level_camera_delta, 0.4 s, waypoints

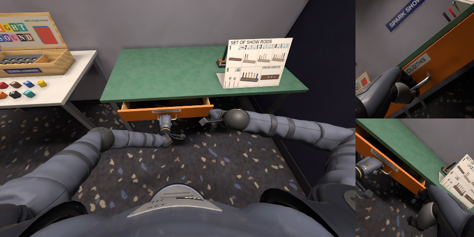R 169 512 325, 0 100 0, -8 0 100, 32, tips 15 23 124, 21 70 126, 4 71 125, -13 70 122, -27 73 109. L -65 687 483, -3 77 64, 4 64 -76, 0, tips 15 -43 124, 20 -53 125, 5 -48 124, -13 -50 122, -28 -58 109. Base. Head -3 54. Camera 1381, 0 81 58, 100 0 0

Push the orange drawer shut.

R500500500500500500501t500500500i500501500m500500500r500500500l500499500 L497499536500500500500t502480491i500509496m500503498r501503498l501502500 B500500500
